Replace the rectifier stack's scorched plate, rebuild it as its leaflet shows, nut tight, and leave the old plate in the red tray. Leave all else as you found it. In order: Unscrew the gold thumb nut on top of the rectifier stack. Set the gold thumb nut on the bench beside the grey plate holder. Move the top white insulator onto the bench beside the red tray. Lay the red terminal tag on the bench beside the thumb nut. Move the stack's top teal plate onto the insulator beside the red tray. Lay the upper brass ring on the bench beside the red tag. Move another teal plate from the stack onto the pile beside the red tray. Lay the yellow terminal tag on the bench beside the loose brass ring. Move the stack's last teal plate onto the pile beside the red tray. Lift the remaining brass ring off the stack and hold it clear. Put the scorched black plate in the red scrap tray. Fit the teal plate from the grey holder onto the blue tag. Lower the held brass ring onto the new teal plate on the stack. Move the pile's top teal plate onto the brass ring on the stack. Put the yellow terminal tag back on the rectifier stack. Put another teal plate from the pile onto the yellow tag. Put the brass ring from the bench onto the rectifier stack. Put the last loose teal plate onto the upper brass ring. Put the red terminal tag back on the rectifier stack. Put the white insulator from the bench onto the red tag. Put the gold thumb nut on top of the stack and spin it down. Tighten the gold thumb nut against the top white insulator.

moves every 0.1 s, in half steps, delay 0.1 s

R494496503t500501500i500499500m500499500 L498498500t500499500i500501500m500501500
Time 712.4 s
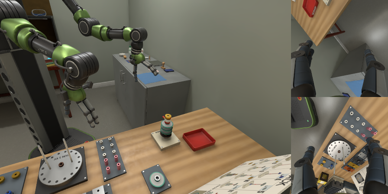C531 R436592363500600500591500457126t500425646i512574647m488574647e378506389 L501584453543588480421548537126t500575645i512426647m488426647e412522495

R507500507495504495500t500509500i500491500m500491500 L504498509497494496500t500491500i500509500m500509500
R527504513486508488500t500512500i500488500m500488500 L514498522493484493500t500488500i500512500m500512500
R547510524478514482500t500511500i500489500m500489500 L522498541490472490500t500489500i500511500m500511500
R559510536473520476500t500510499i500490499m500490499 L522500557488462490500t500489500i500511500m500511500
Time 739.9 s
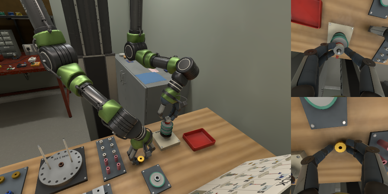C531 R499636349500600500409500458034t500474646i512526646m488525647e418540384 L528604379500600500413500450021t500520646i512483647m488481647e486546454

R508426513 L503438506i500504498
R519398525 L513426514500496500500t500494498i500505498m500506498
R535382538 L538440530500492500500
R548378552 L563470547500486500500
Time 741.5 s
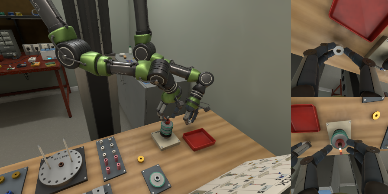C531 R529604380499600500409499458035t500473646i512526646m488525647e429537393 L563630403500600500429500430020t500518645i512483646m488481647e499546445

L498526502
hold
hold
hold
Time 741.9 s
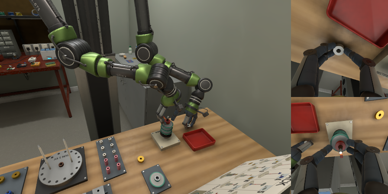C531 R529607380500600500409500458035t500473646i512526646m488525647e429537393 L563636403500600500429501430020t500518645i512483646m488481647e502546444

hold
R496498501502498500500t500505500i500495500m500494500 Lt500497499i500502499m500503499
R496498501502496500500 Lt500499500i500500501m500500501
R498498500500498500500t500505500 Lt500502500i500498500m500498500
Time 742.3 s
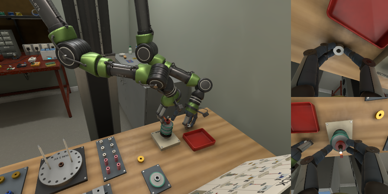C531 R528607380500600500409500458031t500475646i512524646m488523647e429537393 L563636403500600501429501430020t500519645i512482646m488481647e502546444

R498498500500502500500t500506500i500495500m500494500 Lt500503500i500497500m500497500
Rt500505500i500495500m500494500 L498496500t500504500i500496500m500496500
Rt500505500i500495500m500494500 Lt500508500i500492500m500492500
Rt500501500i500495500m500499500 Lt500515500i500484500m500485500
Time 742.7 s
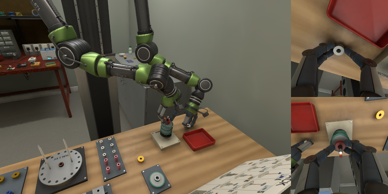C531 R529607380500600500409500458020t500481646i512519647m488518647e430537393 L563636403500600501429501430027t500522645i512479647m488478647e502546444

R498496500t500504498i500498499m500497498 L496494501t500518500i500482500m500483499
R498482500t500507497i500496498m500495497 L496482501
R498460500 L496462501
R494432499m500494498 L489432496
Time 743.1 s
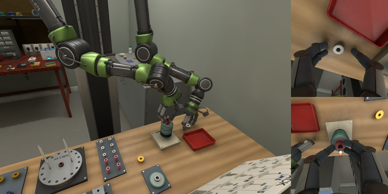C531 R529606380500600500409500458019t500482645i512518647m488517647e430537393 L563634403500600501429501430061t500539645i512462647m488462647e501546445

R487414496i500495499m500494499 L477406488500504500500m500499500
R464424482 L459390477500508500500
R439450464 L445386465500512500500
R418498450500500500500 L433386457500514500500
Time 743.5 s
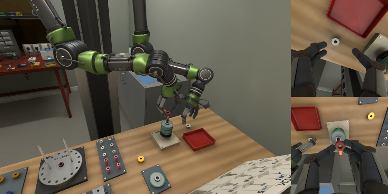C531 R526594378500600500409500458018t500482645i512518647m488517647e427538393 L560620401501600500427501431064t500541645i512460647m488460646e495546447

R406540444 L429388454500514500500
R406576444 L424392451500516502500
R411598447 L417402448498516502500
R416608450 L408424441498520502500
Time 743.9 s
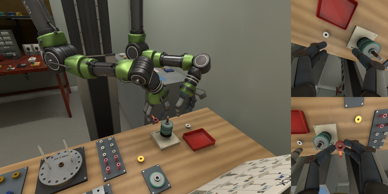C531 R512600369500600500409500458018t500482645i512518647m488517647e416542393 L549602393501600501422501438064t500541645i512460647m488460646e489547450

R416614452 L401452437498520500500
R421614455 L403488438500520500500
R430612460 L415522446500518502500
R450606472 L443558464
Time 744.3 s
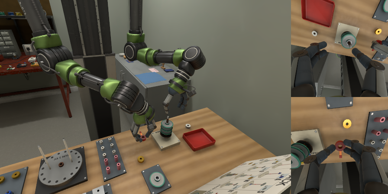C531 R499619361500600501409500458018t500482645i512518647m488517647e409544393 L533595383501600501415501447064t500541645i512460647m488460646e487546452

R471596485 L468584481
R489574494 L487584494498502500500
R496550499 L494568499
R498526500 L498542500
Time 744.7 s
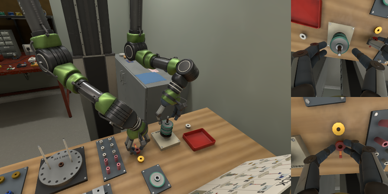C531 R494634359500600501409500458018t500482645i512518647m488517647e409544392 L528607379500600501413500450064t500541645i512460647m488460646e487546453

R496512503
R496504503
hold
hold
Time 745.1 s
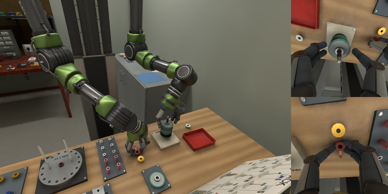C531 R494636359500600500409500458018t500482645i512518647m488517647e411543391 L528611379500600500413500450064t500541645i512460647m488460646e487546453

Rt500504499i500496498m500496498 L498500502t500496500i500504500m500504500
R498498502t500501500i500499500m500499500 L498500502500498500500t500495500i500505500m500505500
Rt500499500i500501500m500501500 Lt500495500i500505500
Rt500498500i500502500m500502500 L496498501500502500500t500495500i500505500m500505500
